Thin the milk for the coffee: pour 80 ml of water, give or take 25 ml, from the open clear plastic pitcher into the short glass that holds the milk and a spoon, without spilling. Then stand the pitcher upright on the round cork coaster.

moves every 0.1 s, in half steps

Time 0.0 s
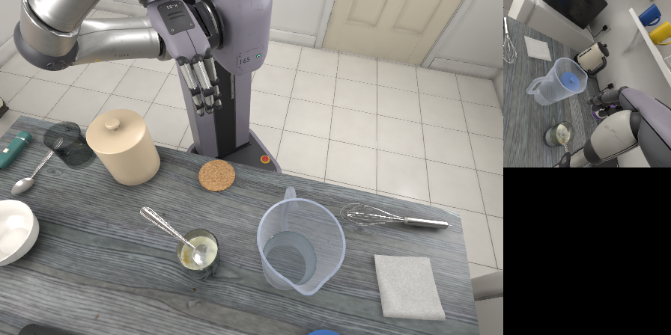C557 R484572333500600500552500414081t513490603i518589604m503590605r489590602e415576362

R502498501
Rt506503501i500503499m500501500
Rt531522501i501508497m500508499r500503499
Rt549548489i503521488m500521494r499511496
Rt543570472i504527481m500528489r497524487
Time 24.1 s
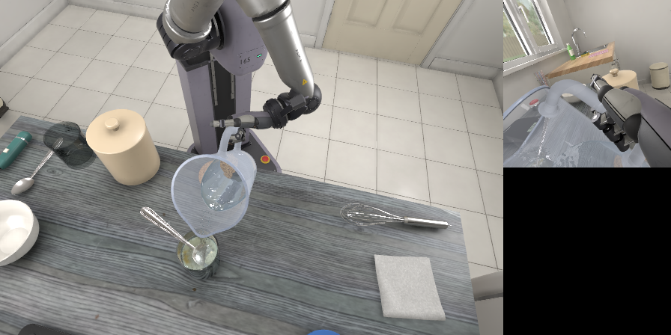C557 R494615331460535415409495541000t546584566i519535549m505537544r490536542e495543375

hold
hold
hold
hold
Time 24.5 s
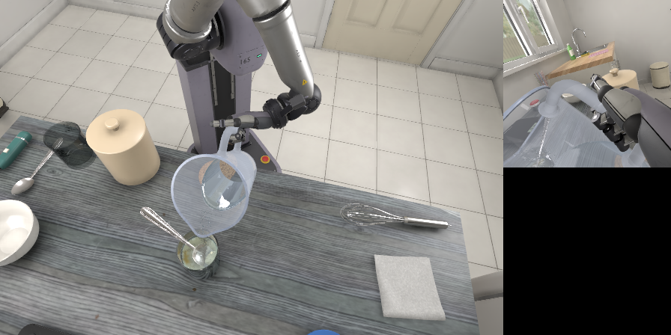C557 R494615331460534415409495541000t546584566i519535549m505537544r490536542e496543375

hold
hold
hold
hold
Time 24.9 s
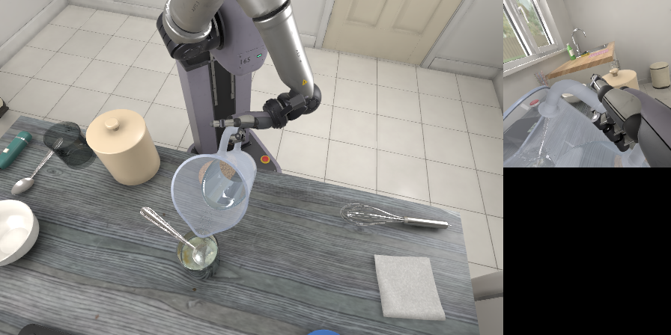C557 R494615331460534415409495541000t546584566i519535549m505537544r490536542e496543375

hold
hold
hold
hold
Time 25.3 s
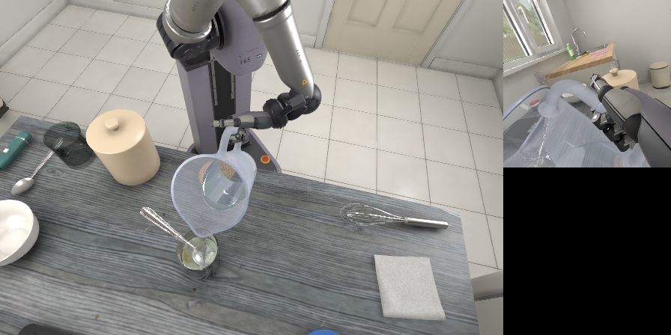C557 R494615331460534415409495541000t546584566i519535549m505537544r490536542e496543375

hold
hold
hold
hold
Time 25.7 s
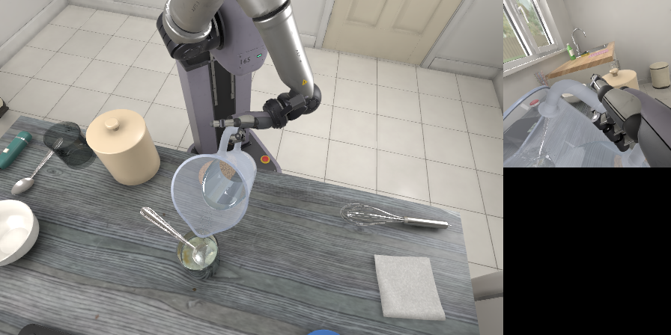C557 R494615331460534415409495541000t546584566i519535549m505537544r490536542e496543375

hold
hold
hold
hold
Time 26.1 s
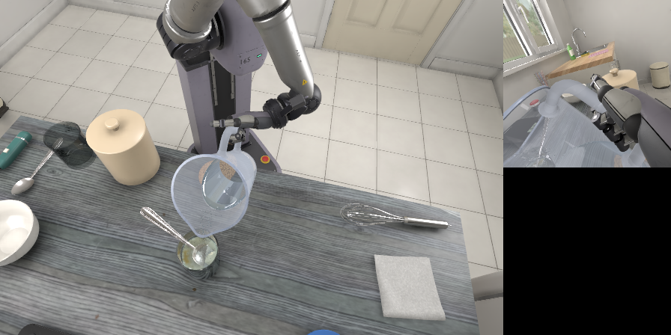C557 R494615331460534415409495541000t546584566i519535549m505537544r490536542e496543375

hold
hold
hold
hold
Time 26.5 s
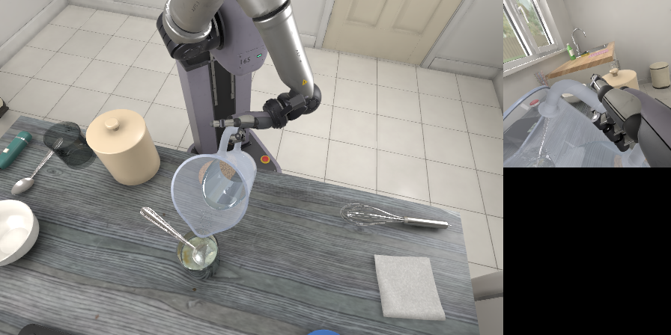C557 R494615331460534415409495541000t546584566i519535549m505537544r490536542e496543375

hold
hold
hold
hold
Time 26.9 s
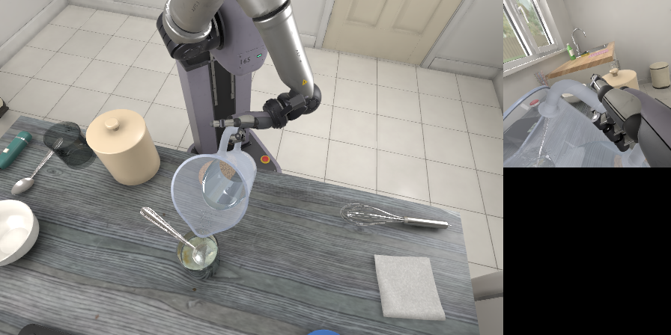C557 R494615331460534415409495541000t546584566i519535549m505537544r490536542e496543375

hold
hold
hold
hold
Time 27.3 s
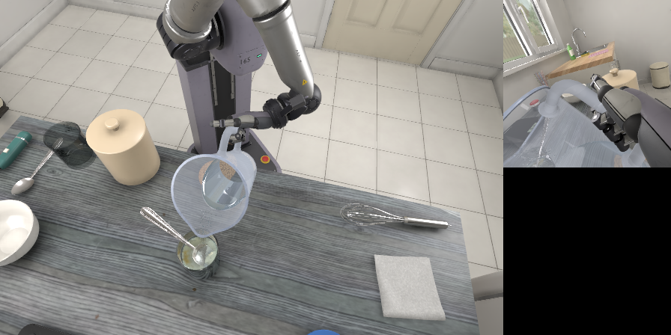C557 R494615331460534415409495541000t546584566i519535549m505537544r490536542e496543375

hold
hold
hold
hold
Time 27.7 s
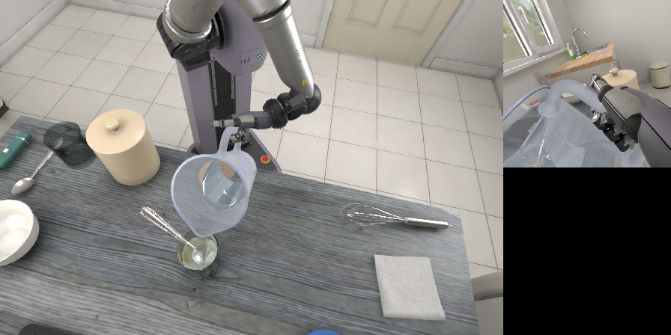C557 R494615331460534415409495541000t546584566i519535549m505537544r490536542e496543375

hold
hold
hold
hold
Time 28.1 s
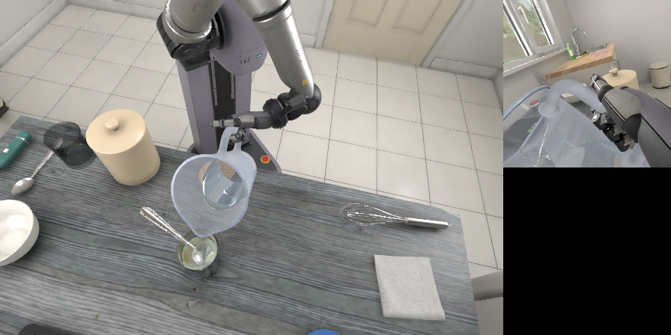C557 R494615331460534415409495541000t546584566i519535549m505537544r490536542e496543375

hold
hold
hold
hold
